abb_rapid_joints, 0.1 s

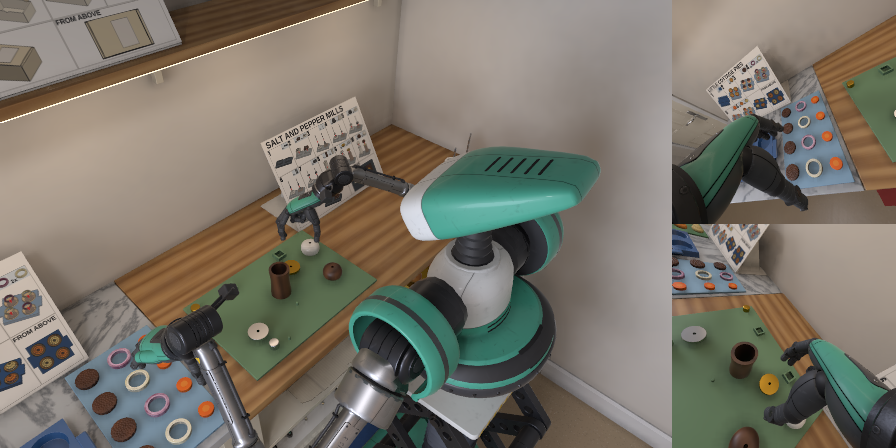R joints 64 27 -49 102 58 -80 28, 515 8 148, -12 16 -98, 83 55 -1, 75, tips 15 2 125, 23 91 126, 7 92 126, -10 40 66, -21 39 59. L joints -4 55 56 126 64 -108 16, 342 480 239, 0 0 -100, -96 -26 0, 96, tips 15 12 123, 21 -106 124, 4 -106 125, -13 -107 122, -28 -104 102. Torso joints 264. Base. Camera -231 654 1037, 52 -55 -65, -73 -69 0
T_ROB_R: MoveAbsJ [64.1,26.5,-49.1,101.5,58.3,-80.2,27.6], vmax, fine, tool0;
T_ROB_R: g_MoveTo 75.1;
T_ROB_R: Set_thumb [15.3,1.7,124.5];
T_ROB_R: Set_index [23.5,91.5,125.6];
T_ROB_R: Set_middle [6.5,92.2,125.6];
T_ROB_R: Set_ring [-9.8,40.1,66.0];
T_ROB_R: Set_little [-21.4,38.9,59.4];
T_ROB_L: MoveAbsJ [-3.6,55.3,55.6,126.3,63.6,-107.8,16.2], vmax, fine, tool0;
T_ROB_L: g_MoveTo 96.0;
T_ROB_L: Set_thumb [15.1,12.0,123.1];
T_ROB_L: Set_index [21.1,-105.7,124.2];
T_ROB_L: Set_middle [4.0,-106.2,125.3];
T_ROB_L: Set_ring [-12.5,-106.9,121.5];
T_ROB_L: Set_little [-28.1,-104.4,102.2];
Set_torso [263.8];
Set_base [0.0,0.0,0.0];

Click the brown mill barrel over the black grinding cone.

T_ROB_R: MoveAbsJ [64.8,19.4,-53.3,98.7,51.5,-79.5,34.0], vmax, fine, tool0;
T_ROB_R: g_MoveTo 75.3;
T_ROB_R: Set_thumb [15.4,1.8,124.5];
T_ROB_R: Set_index [23.5,91.6,125.6];
T_ROB_R: Set_middle [6.5,92.3,125.7];
T_ROB_R: Set_ring [-9.9,40.4,65.3];
T_ROB_R: Set_little [-20.8,39.2,59.6];
Set_base [0.0,0.1,0.0];
